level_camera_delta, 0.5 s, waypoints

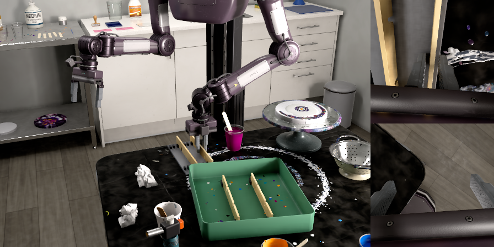R -385 584 1512, -13 97 -22, -86 0 52, 110. L 44 786 1500, 0 100 0, 95 0 32, 18. Base. Camera 819, -1 41 91, 100 2 0

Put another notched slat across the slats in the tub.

R500500500 L499496500500500500482 B500500500
